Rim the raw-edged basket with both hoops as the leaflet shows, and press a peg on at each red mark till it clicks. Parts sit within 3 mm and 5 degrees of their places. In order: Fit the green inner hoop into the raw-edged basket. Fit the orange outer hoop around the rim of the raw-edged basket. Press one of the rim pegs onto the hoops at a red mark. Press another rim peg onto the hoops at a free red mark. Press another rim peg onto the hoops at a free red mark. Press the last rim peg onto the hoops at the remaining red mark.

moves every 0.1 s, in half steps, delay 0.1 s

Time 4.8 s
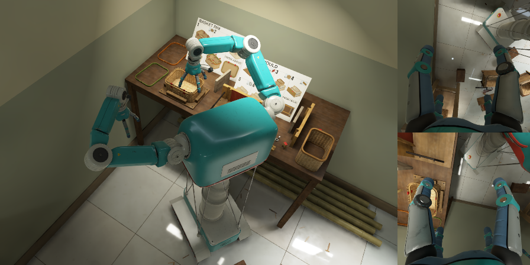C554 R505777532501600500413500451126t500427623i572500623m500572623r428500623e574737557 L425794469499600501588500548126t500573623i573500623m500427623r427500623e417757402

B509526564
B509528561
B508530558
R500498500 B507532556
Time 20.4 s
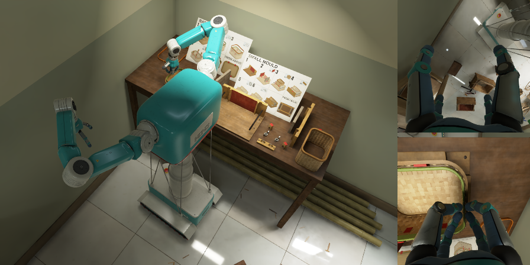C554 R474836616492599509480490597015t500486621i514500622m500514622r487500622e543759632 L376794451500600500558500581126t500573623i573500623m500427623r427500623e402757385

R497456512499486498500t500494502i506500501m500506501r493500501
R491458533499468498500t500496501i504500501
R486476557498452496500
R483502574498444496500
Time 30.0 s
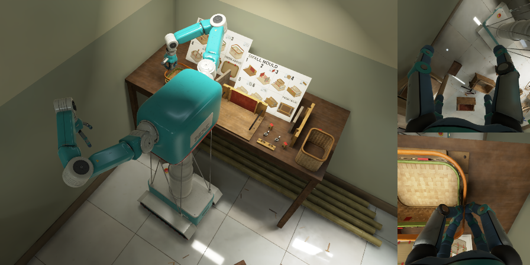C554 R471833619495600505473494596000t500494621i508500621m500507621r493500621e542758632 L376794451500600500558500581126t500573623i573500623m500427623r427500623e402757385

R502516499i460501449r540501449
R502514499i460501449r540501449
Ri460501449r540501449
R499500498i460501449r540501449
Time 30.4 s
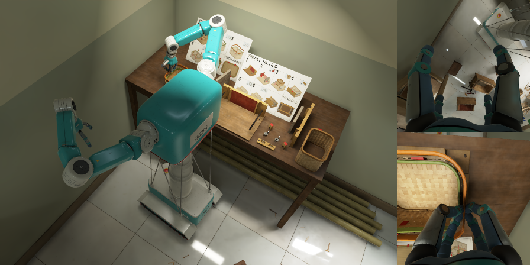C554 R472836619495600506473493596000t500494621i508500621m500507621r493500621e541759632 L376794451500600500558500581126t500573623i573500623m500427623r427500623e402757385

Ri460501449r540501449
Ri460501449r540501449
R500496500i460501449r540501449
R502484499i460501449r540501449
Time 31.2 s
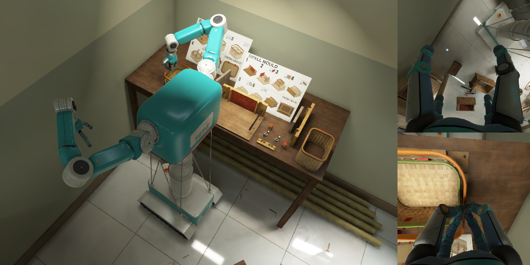C554 R472831618495600506473493596000t500494621i508500621m500507621r493500621e542757632 L376794451500600500558500581126t500573623i573500623m500427623r427500623e402757385

Ri460501449r540501450
Ri460501449r540501450
Ri460501449r540501450
R500500500t500530470i460501449r540501450
R500508500i460501449r540501450
R498516501i460501449r540501450
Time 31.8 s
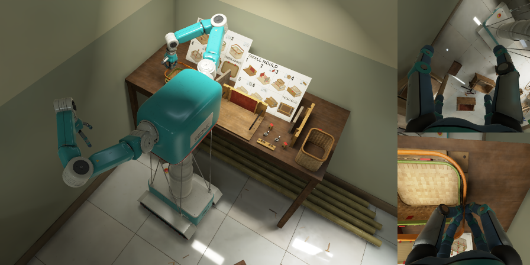C554 R472831618495600506473493596000t500494621i508500621m500507621r493500621e542758632 L376794451500600500558500581126t500573623i573500623m500427623r427500623e402757385

R500518500i460501449r540501450
R500518500i460501449r540502450
R500516500i460501449r540502450
R500514500i460501449r540502450
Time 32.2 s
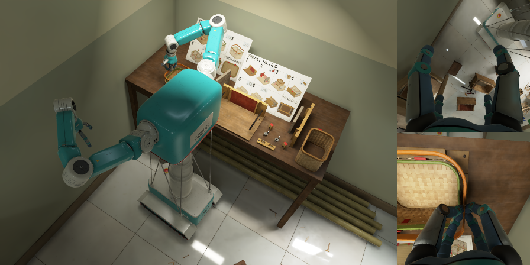C554 R471835619495600506473493596000t500494621i508500621m500507621r493500621e541759632 L376794451500600500558500581126t500573623i573500623m500427623r427500623e402757385

Ri460501449r540502450
Ri460501449r540502450
R502498499i460501449r540502450
Ri460502449r540502450
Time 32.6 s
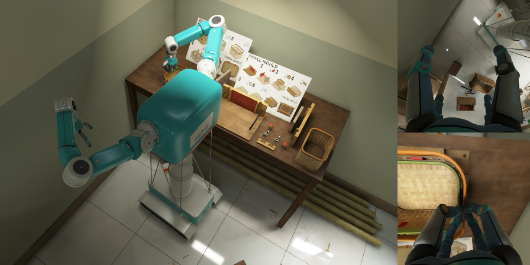C554 R471837619495600506473493596000t500494621i508500621m500507621r493500621e541760633 L376794451500600500558500581126t500573623i573500623m500427623r427500623e402757385

R502496499i460502449r540502450
R501482497i460502449r540502450
R501470497i460502449r540502450
R502468499i460502449r540502450
R502472499i460502449r540502450
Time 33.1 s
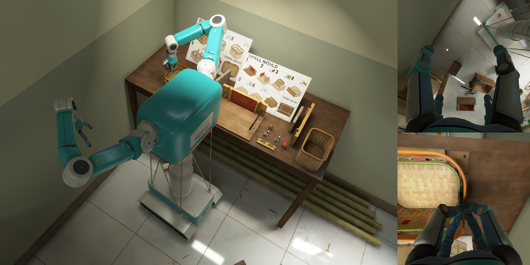C554 R471834618495600506473493596000t500494621i508500621m500507621r493500621e542759632 L376794451500600500558500581126t500573623i573500623m500427623r427500623e402757385

R500482500i460502449r540502450
Ri460502449r540502450
Ri460502449r540502450
Ri460502449r540502450
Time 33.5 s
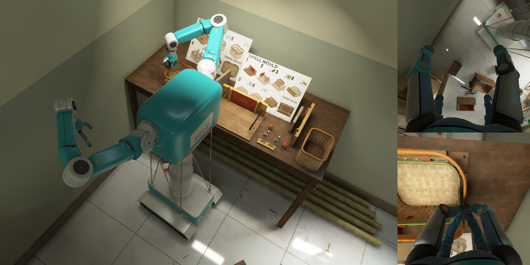C554 R471830618495600506473493596000t500494621i508500621m500507621r493500621e542758632 L376794451500600500558500581126t500573623i573500623m500427623r427500623e402757385

R502500499i460502449r540502450
R502508499502500499500i460502449r540502450
R502518499503500501500i460502449r540502450
R502520499i460502449r540502450e494500501
R502518499i460502449r540502450
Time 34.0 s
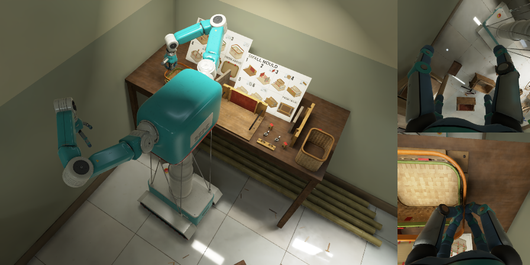C554 R471833618495600507473492596000t500494621i508500621m500507621r493500621e542758632 L376794451500600500558500581126t500573623i573500623m500427623r427500623e402757385

R500516500i460502449r540502450
R500514500i460502449r540502450
R502508499i460502449r540502450
R502502499i460502449r540502450
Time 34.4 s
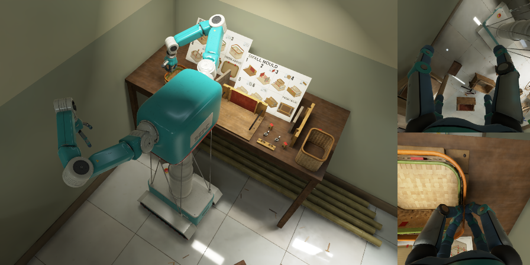C554 R472837618495600507473492596000t500494621i508500621m500507621r493500621e541759632 L376794451500600500558500581126t500573623i573500623m500427623r427500623e402757385

Ri460502449r540502450
Ri460502449r540502450
Rt500524479i465501464m500464462r535501465
Rt500509494i485501491m500484490r515501491
Rt500499500i501500500m500501500r499500500
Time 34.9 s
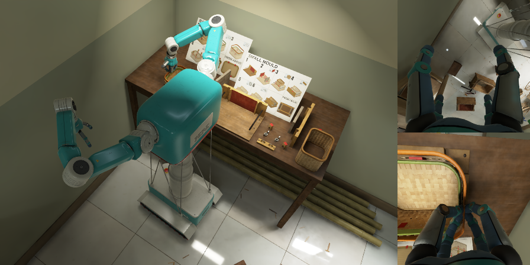C554 R472837618495600507473492596001t500493621i508500621m500507621r493500621e541759632 L376794451500600500558500581126t500573623i573500623m500427623r427500623e402757385

Rt500498500i502500500m500502500r499500500
Rt500498499i502500499m500502499r498500499
Rt500499499i501500499m500501499r499500499
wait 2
R500494500t500495500i504500500m500505500r495500500
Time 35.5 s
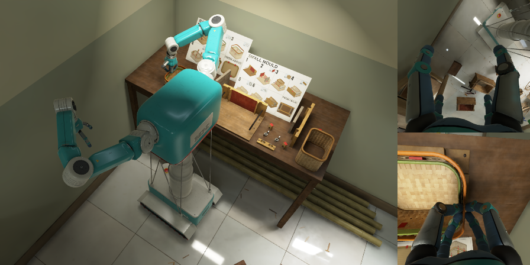C554 R472837618495600507473492596009t500490621i512500621m500511622r489500622e541759632 L376794451500600500558500581126t500573623i573500623m500427623r427500623e402757385

R500474500t500491502i508500501m500508501r491500501
R506454504500502500500r491500501
R531450521499510498500t500491501i509500501m500509501r491500501
R559460543498516496500t500494501i506500501m500506501r494500501
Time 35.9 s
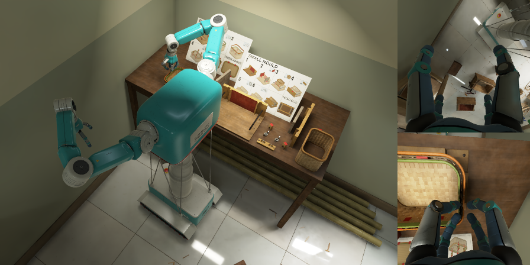C554 R473831619495600507475492596024t500481622i519500622m500518622r481500622e542758632 L376794451500600500558500581126t500573623i573500623m500427623r427500623e402757385

R585480560497518497500
R597498568497520497500
R604506569497522497500
R605508567497522497500
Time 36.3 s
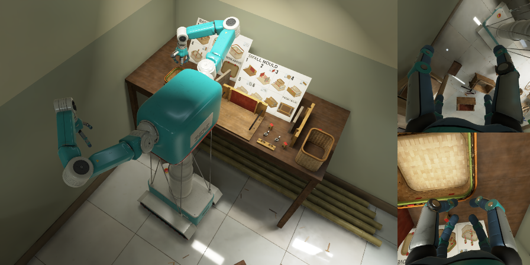C554 R494828634498600505491495599034t500476623i523500623m500523623r477500623e565757622 L376794451500600500558500581126t500573623i573500623m500427623r427500623e402757385

R605510562497520497500
R604516560497520497500
R591534551497520499500
R572552538497518499500
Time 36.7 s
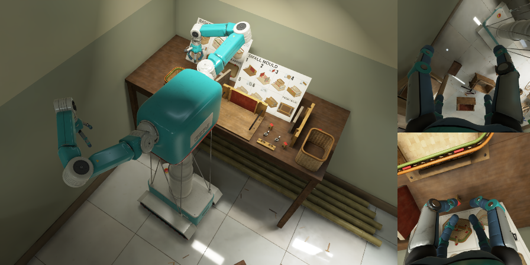C554 R513832645500600502504498600034t500476623i523500623m500523623r477500623e575757615 L376794451500600500558500581126t500573623i573500623m500427623r427500623e402757385

R543556522497514499500
R520548511497510499500
R505528502
hold
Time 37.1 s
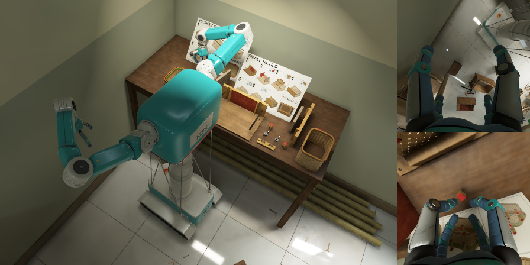C554 R521843650500600500513500599034t500476623i523500623m500523623r477500623e576757614 L376794451500600500558500581126t500573623i573500623m500427623r427500623e402757385

hold
hold
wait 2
R500514496
R500532491
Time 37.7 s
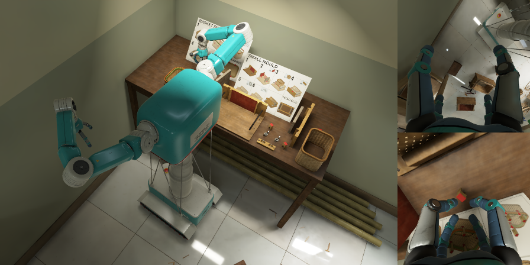C554 R521844649500600500514500599034t500476623i523500623m500523623r477500623e575757615 L376794451500600500558500581126t500573623i573500623m500427623r427500623e402757385

R499544492
R499546494
R501540497
R502530499t500504500i496500500m500496500r504500500
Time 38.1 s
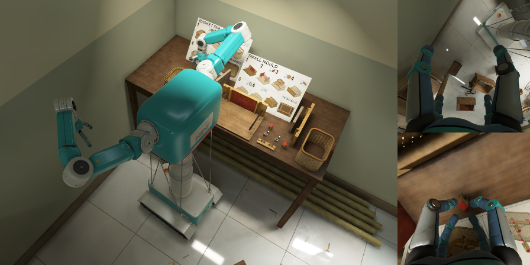C554 R521853648500600500513500599034t500476623i523500623m500523623r477500623e572758618 L376794451500600500558500581126t500573623i573500623m500427623r427500623e402757385

R500516500t500505500m500495500r505500500
Rt500505500i495500500m500495500r505500500
Rt500505500i495500500m500495500r505500500
R502498499t500505500i495500500m500495500r505500500
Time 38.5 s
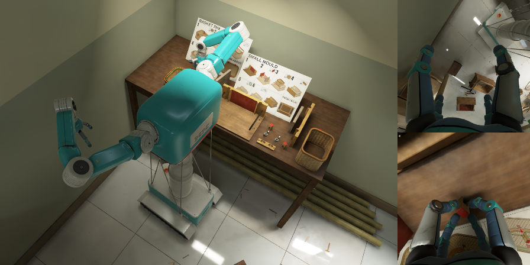C554 R521857648500600500514500599025t500481623i520500623m500519623r481500623e571759619 L376794451500600500558500581126t500573623i573500623m500427623r427500623e402757385

Rt500505500i495500500m500495500r505500500
Rt500500499i495500500m500499500r505500500
Rt500500499i495500500m500500499r501500499
Ri495500500r500500499
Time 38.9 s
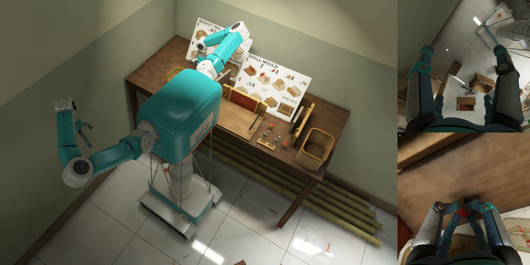C554 R521857648500600500514500599020t500484624i514500623m500517624r485500624e571759619 L376794451500600500558500581126t500573623i573500623m500427623r427500623e402757385

Ri495500500
Rt500515492i479500487m500476487r523500487
R499496498t500526482i466500470m500462471r538500470
R499482498t500528480i465500465m500461467r540500465
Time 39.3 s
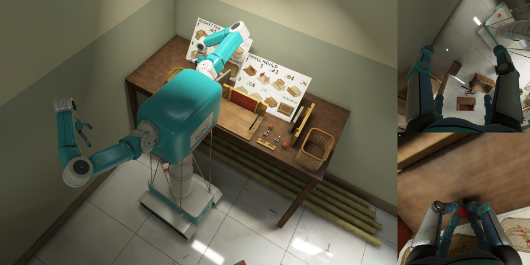C554 R521857648500600500514500599018t500485623i510500623m500516623r485500623e571759619 L376794451500600500558500581126t500573623i573500623m500427623r427500623e402757385

R497462497500504500500m500462468r538500466
R485444487501512502500t500526481i466500467
R471432476501518502500e519500485
R454426462500522500500e509498491
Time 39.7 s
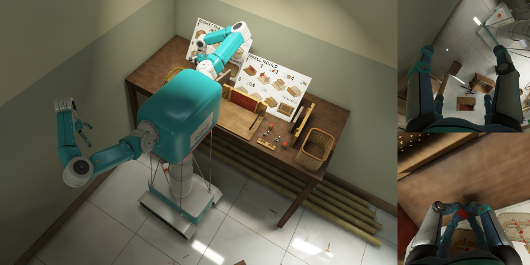C554 R520850647500600500517500598016t500486622i509500622m500515622r487500622e574758616 L376794451500600500558500581126t500573623i573500623m500427623r427500623e402757385

R437424449500524500500e495498502
R434426442499526498500
R431426445500526500500m499463468
R437436447498524501500m499463468
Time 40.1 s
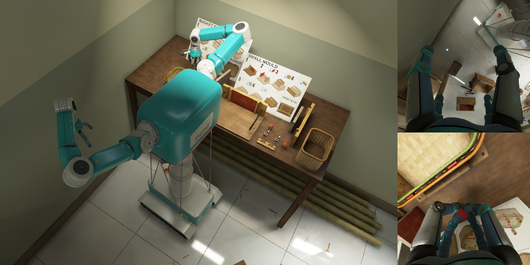C554 R508834637500600501534499594016t500486622i509500622m500515622r487500622e573757616 L376794451500600500558500581126t500573623i573500623m500427623r427500623e402757385

R444448453498522501500m499463468
R458480466500518500500m499463468
R475510478500512500500m499463468
R489514490m499463468
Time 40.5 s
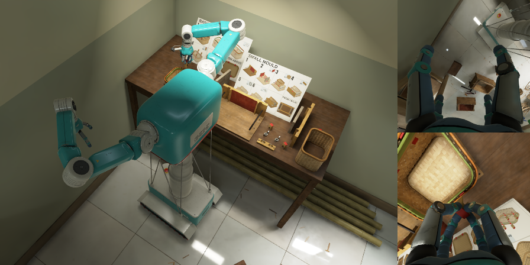C554 R496824627500600501549499587016t500486622i509500622m500515622r487500622e567756621 L376794451500600500558500581126t500573623i573500623m500427623r427500623e402757385

Rm499463469
Rm499463469
Rm499463469
Rm498463469
R500502500500502500500m498463469
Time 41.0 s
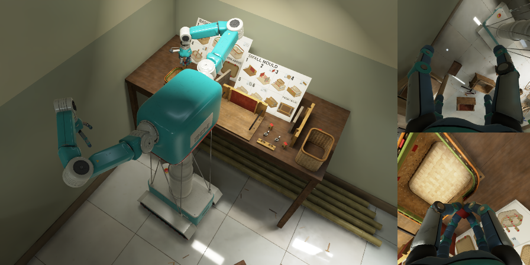C554 R494826626500600500551500586016t500486622i509500622m500515622r487500622e565757622 L376794451500600500558500581126t500573623i573500623m500427623r427500623e402757385

R499508498m498463469
R499510498500502500500m498463469
R500510500m498463469
R500508500t499526481m498463469
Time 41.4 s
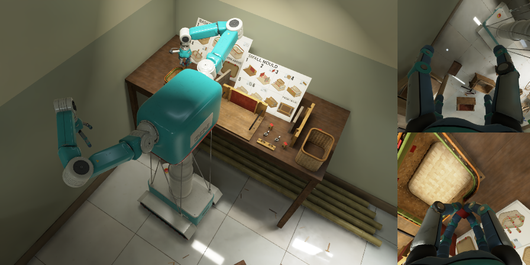C554 R494828626500600500552500585016t500486622i509500622m500515622r487500622e564757623 L376794451500600500558500581126t500573623i573500623m500427623r427500623e402757385

R499508498t499526481m498463469
R499510498502500499500t499526481m498463469
R500510500t499526481m498463469
R502510499t499526481m498463469
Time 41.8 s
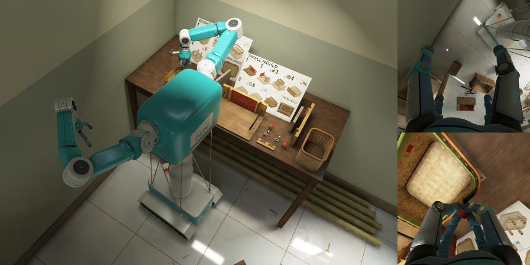C554 R494831626501600501552499585016t500486622i509500622m500515622r487500622e563757623 L376794451500600500558500581126t500573623i573500623m500427623r427500623e402757385

R502510499t499526481i466500467m498463469
R502508499t499526481m498463469
R500508500t499526481m497463469
R500508500t499526481m497463469
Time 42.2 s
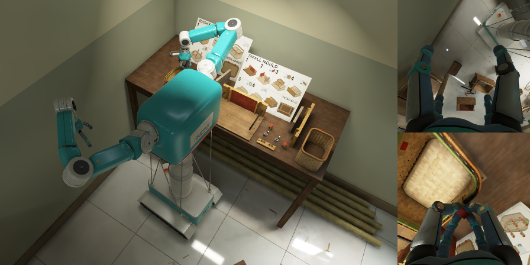C554 R494833626501600501552499585016t500486622i509500622m500515622r487500622e563758624 L376794451500600500558500581126t500573623i573500623m500427623r427500623e402757385

R500508500t499526481m497463469
R502510499m497463469
R502510499t499526481m497463469
R502514499t499529478i463500461m498459463r541500460
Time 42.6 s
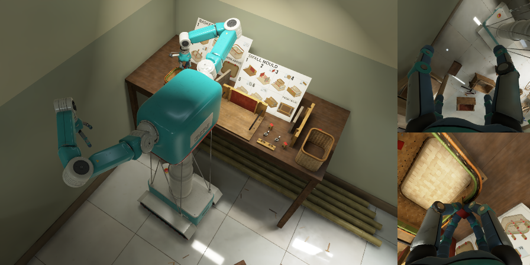C554 R494835626501600501552499585016t500486622i509500622m500515622r487500622e562758624 L376794451500600500558500581126t500573623i573500623m500427623r427500623e402757385

R502518499t499531473i461500454m498457456r543500453
R501498502500500500500t500534469i459500448m500455449r544500448
R500496500
hold
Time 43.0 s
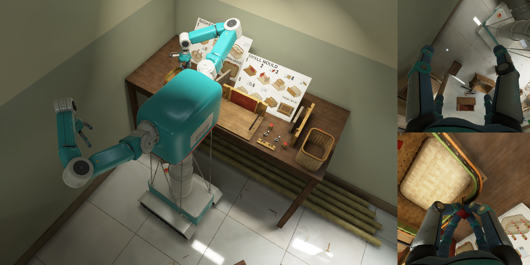C554 R494835626501600501552498585015t500486621i509500622m500515622r487500622e562758624 L376794451500600500558500581126t500573623i573500623m500427623r427500623e402757385

hold
hold
hold
Rt500531473i461500454m500457455r543500454 L495498522500506500500
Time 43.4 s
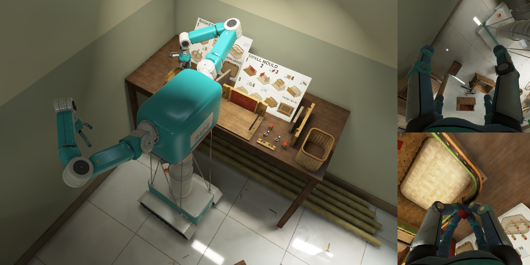C554 R494835626501600502552498585015t500486621i509500622m500515622r487500622e562758624 L376794451500600500558500581126t500573623i573500623m500427623r427500623e402757385

R501496497t500516490i477500483m500475484r525500484 L490498546500512500500
R500496500t500499500i499500500m500499500r501500500 L486498570500518500500
Rt500498500i501500500m500501500r499500500 L482498581500520500500
R499492498t500498500i502500500m500502500r498500500 L483498574500518500500
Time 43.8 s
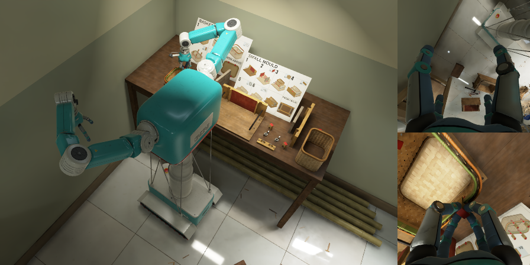C554 R494835626501600502552498585020t500484622i511500623m500517623r485500623e562758624 L374794464500600500567500574126t500573623i573500623m500427623r427500623e399743397

R499486498t500497499i503500499m500503499r497500499 L486498557503514501500
R502472499t500493501i511500500m500506500r493500500 L494498529503508501500
R502460499i511500500m500506500r492500500 L499498507
R502456499i509500501r494500501
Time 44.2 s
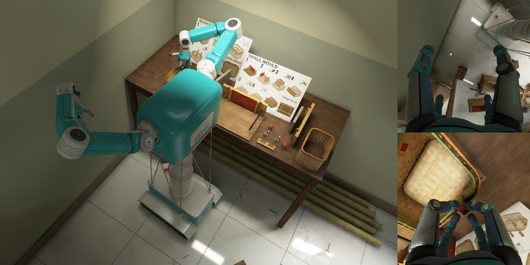C554 R494831626500600502552498585029t500479622i517500622m500521623r480500623e563758624 L372794472500600500572500569126t500573623i573500623m500427623r427500623e398738405

R502462499
R502478499r499500500
R500490500
L502498499
